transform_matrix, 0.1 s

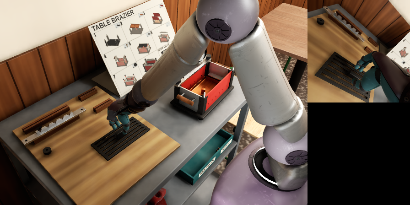R 521 140 57, 0 0 -100, 100 1 0, 27, tips 15 26 124, 24 68 126, 6 68 125, -10 40 66, -21 39 60. Base. Camera -28 526 738, 54 -53 -65, -71 -71 0
matrix: -0.014 1.000 -0.001 0.521 1.000 0.014 0.000 0.140 0.000 -0.001 -1.000 0.057; gripper: 0.027; thumb: 0.015 0.026 0.124; index: 0.024 0.068 0.126; middle: 0.006 0.068 0.125; ring: -0.010 0.040 0.066; little: -0.021 0.039 0.060
base: 0.000 0.000 0.000

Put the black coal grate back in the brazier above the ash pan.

matrix: -0.016 1.000 -0.002 0.520 1.000 0.016 0.006 0.140 0.006 -0.002 -1.000 0.041; gripper: 0.028; thumb: 0.015 0.025 0.125
